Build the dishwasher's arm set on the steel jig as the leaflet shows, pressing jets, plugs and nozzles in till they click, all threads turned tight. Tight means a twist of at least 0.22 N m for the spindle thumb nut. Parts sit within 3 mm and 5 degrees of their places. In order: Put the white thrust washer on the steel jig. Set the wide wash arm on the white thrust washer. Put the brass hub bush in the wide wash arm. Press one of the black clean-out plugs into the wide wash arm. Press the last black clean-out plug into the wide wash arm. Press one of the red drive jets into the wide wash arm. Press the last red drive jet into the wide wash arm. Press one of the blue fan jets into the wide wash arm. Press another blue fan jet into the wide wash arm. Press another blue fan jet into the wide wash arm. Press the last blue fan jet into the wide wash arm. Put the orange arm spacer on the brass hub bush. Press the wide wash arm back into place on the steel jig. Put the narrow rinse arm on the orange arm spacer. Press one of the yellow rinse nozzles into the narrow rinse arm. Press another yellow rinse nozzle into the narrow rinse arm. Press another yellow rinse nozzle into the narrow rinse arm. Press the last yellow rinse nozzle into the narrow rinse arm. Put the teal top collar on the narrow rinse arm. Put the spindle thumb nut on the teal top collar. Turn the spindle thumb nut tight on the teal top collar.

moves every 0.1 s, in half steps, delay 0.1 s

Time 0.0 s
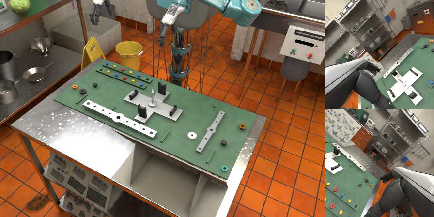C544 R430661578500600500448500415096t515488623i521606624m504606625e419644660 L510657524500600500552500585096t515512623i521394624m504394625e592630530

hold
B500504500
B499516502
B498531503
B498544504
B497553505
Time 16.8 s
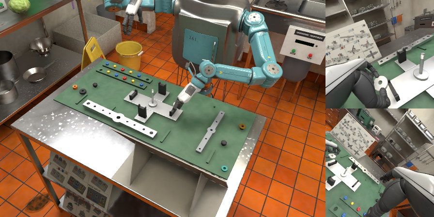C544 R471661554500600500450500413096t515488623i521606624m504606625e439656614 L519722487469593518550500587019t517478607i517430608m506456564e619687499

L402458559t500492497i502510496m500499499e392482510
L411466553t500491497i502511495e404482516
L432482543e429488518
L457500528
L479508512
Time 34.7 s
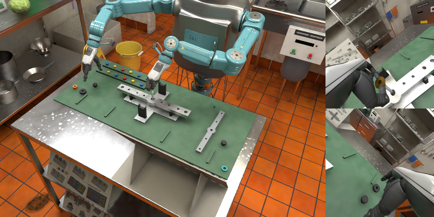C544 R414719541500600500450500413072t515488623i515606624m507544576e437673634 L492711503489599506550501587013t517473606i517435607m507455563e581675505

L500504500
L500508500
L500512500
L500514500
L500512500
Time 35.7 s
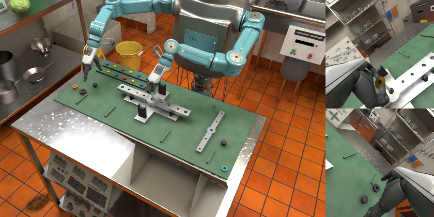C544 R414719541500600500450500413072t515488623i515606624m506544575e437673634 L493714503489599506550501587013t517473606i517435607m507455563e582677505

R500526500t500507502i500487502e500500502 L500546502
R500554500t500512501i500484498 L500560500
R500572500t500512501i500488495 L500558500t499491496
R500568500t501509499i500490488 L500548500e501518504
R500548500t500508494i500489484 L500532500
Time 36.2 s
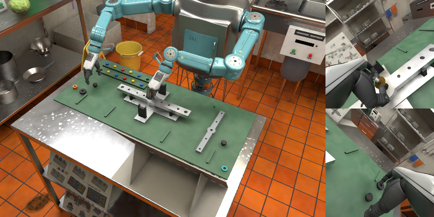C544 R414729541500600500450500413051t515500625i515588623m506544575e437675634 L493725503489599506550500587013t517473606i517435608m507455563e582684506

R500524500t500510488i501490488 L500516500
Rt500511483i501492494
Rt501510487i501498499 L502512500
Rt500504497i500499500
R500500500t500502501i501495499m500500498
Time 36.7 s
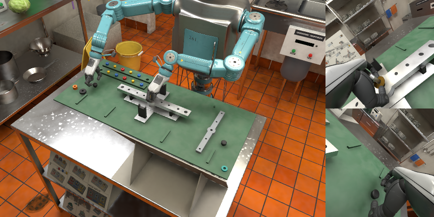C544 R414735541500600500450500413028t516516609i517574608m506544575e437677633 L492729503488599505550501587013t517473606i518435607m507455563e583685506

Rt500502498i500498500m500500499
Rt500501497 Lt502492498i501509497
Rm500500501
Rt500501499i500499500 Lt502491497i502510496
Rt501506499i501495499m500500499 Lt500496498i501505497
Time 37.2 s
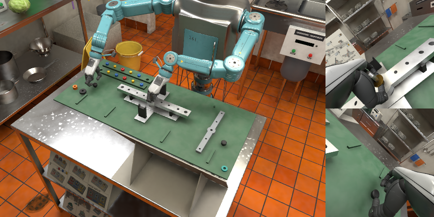C544 R414735541500600500450500413024t516518607i517572608m506544574e437677633 L493730503489599506550501587006t517468605i518440607m507455563e583685506

Rt500502500i500501500m500499500 L500502502t499501499i500500499
Rt500503499i500498499m500500499 Lt499502500i500499499
Rt500500501i499503500m500500501 L498502500t499503499i500499499
L500494498t500504501i500498500
L505478497t500504500i500497500
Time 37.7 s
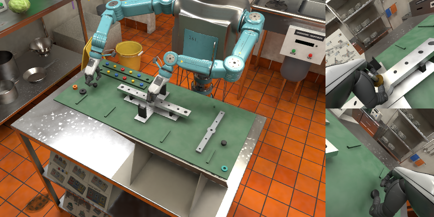C544 R414735541500600500450500413019t516522606i517570607m506544574e437677633 L492730503489599506550501587008t516469605i518438606m507455563e583685507

Ri500501501 L522470484t499509502i498489501m500501504
L547476463500500498500t498510502i498488500m500501506
Rt500500499 L571488444t499508501i499491501m500500506
L588494431498500498500t501503499m500500506e587490467
L596498424497500495500t501500499m500500505e596488471
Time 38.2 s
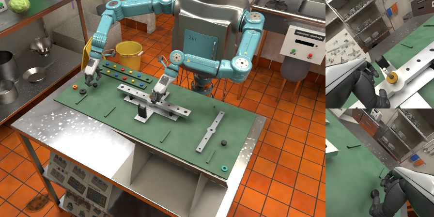C544 R414735541500600500450500413021t516522607i517572608m506544574e437677633 L502725496490599506550500587025t515481607i516426607m507456568e591683502

L598502423m500501504e596490480
L598504425499500496500e593494487
L598506425497498493500e590492493
L598508425497500493500e586490498
L598508423497500495500e583490503
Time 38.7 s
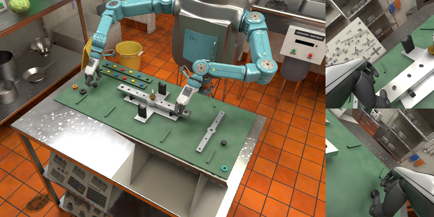C544 R414735541500600500450500413020t517522606i517572608m506544574e437677633 L528726476494600503549501587025t516481606i517425608m507457574e617681497

L598510423497500495500e578490508
L598512425499500496500
L598514425499500496500
L595516426497500495500
L588518431
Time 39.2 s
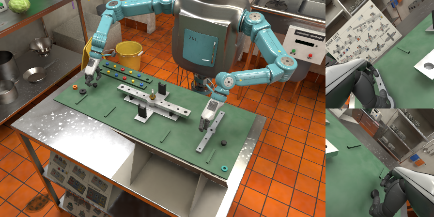C544 R414735541500600500450500413020t517522606i517572608m506544574e437677633 L554729456498600501550500587025t516481606i517425608m507457574e637679500

L576520443498498498500
L554520456
L532522474
L514520491
L505510497
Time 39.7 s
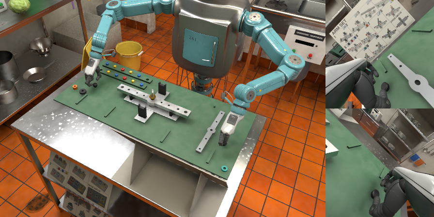C544 R414735541500600500450500413020t517522606i517572608m506544574e437677633 L571734442500600500549500587025t516481606i517425608m507457574e645679503

hold
hold
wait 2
R500510502t501504501i501495500 L498510502t501496500i500505500e498496498
R500522502 L497520503500502500500
R500524502i500495500 L498522502i501505500
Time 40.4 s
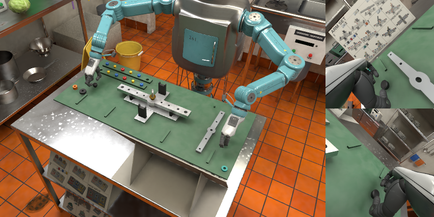C544 R414736541500600500450500413019t517523606i517571608m506544574e437678633 L572736442500600500549500587024t516481606i517426608m507457574e645679503

R502518500t500502500i500495500 L500520500t500498500i500505500
Rt500502500i500495500 Li500505500
R500504500t500502500i501495500 L500504500t500497500i500505500
Rt500503500 Lt501497500i501505500
Rt500502498i501497498m500500499 Lt501496500i501505500
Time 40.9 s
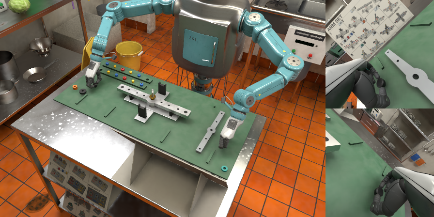C544 R414740541500600500450500413011t517527607i518563608m506544574e438679633 L571740442500600500550500587015t517476606i517434608m507457574e645681503

Rt500508496i501492495m500500497 Lt501496500i501505500
Rt501513493i502487492 Lt499500500i500501500
Rt502514494i503486493m500500497 Lt500496498i501505497m500500499
Rt502515493i503484492m500500497 Lt501489496i502511494m500500497
Rm500500497 Lt502485494i503514492
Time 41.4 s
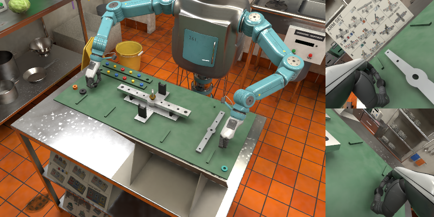C544 R414740541500600500450500413009t518529606i518563608m506544571e438679633 L571740442500600500550500587011t517473606i518438608m507457574e645681503

Rm500500497 Li503515491m500500497
Rm500500497 Lt501485493i502517490m500500497
R507492497 L495494505m500500497
R518478494m500500497 L485480513i499518490m500500497
R540462484 L467466532500504500500
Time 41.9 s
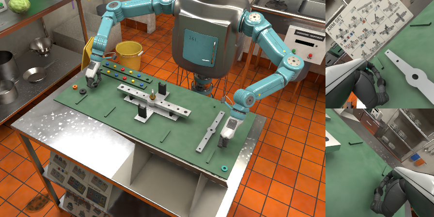C544 R415739541500600500450500413009t518529607i518563608m506544567e438679633 L571739443500600500550500587009t518471607i519437609m507457569e645681503

R574454471 L441460557500510500500m500500497
R601452460m500501498 L421462575500514500500
R612454454e500492451 L413462584500518500500
R610458456 L408462585500522500500i503518489m500499498
R599464460 L408466587500522500500e444490484
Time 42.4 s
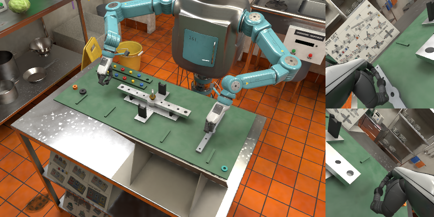C544 R435728533500600500450500413010t518529607i518563608m506545563e437677627 L555730458500600500558501581009t518471607i518437609m507457565e639679500

R578480470 L413472584502520500500
R551496480 L423476574502514500500
R527504489 L441486557500510500500
L461498537
L480506518
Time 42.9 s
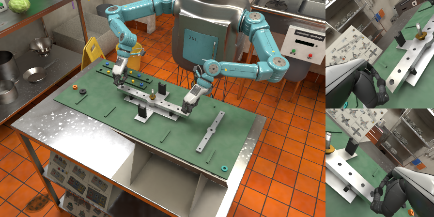C544 R452723526500600500450500413010t518529607i518563608m506545563e439678616 L534723478500600500570501572009t518471607i518437609m507456563e625678497

L492504507502500500500
R500500500 L500502502
L502500500
hold
hold
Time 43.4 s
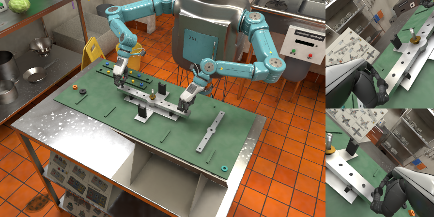C544 R453723526500600500450500413010t518529607i518563608m506545563e439678616 L531723481499600500570500571009t518471607i518437609m507456563e623679497

hold
R500508500504500501500 L500506498507500497500
R500514500506500501500 L501514496511500494500
R500518498 L500518498
R500518500 L500518500
R502514500 L500514502
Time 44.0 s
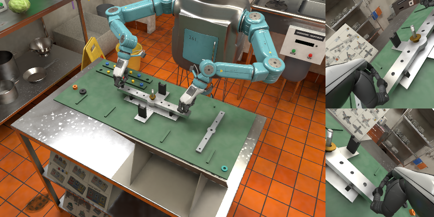C544 R453726526499600503450502413010t518529607i518563608m506545563e439679615 L532726480502600505570495571009t518471607i518437609m507456563e622680497

R500510500 L500512500
R500510500 L500510500502500500500
hold
Rt499515493i503483491
hold
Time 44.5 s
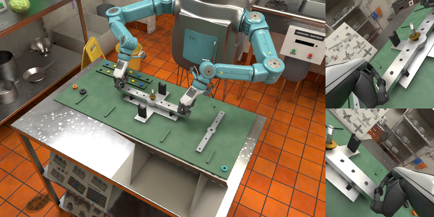C544 R453728526499600502450502413010t518529607i518563608m506545563e440680615 L532727480501600506570495571009t518471607i518437609m507456563e622681497

hold
R502516500t501519490i503479487 L500516502t501481490i505523485m500499499
R502524500t502521489i503478486 L500524502t501479489i505524483
R500530500t503521489i503478485 L500530502
R500532500 L500534502
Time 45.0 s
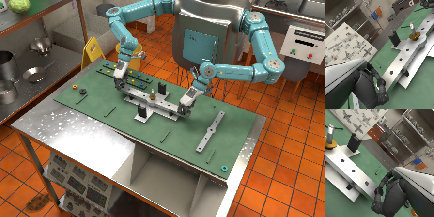C544 R453728526499600502450501413009t516529606i518563608m506545563e440680615 L532728480501600505570496571010t518471607i518437609m507455563e622681497

R500526500
Lt503478488i504523484
R500518500 L500520500e500498498
R500512500 L500512500
R500502500 L500502500
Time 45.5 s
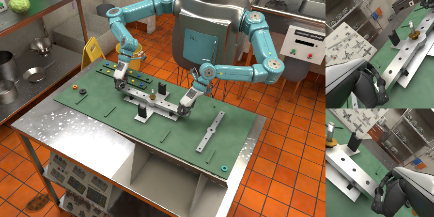C544 R453729526499600502450501413010t517529606i519563608m506545563e440681615 L532729480501600505570496571010t517471606i518437609m507455563e622681497

R500494500 L500496500
L500494500
hold
hold
R500496502
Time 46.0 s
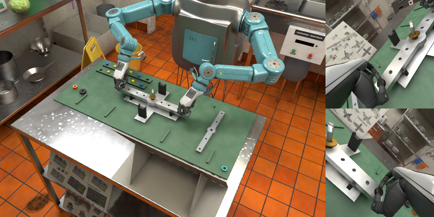C544 R453729526499600503450502413009t517529607i519563608m506545563e440681615 L532729480502600506570495571010t517471607i518438609m507455563e622680497

hold
R500498500
Rt503522487i504478486
hold
hold
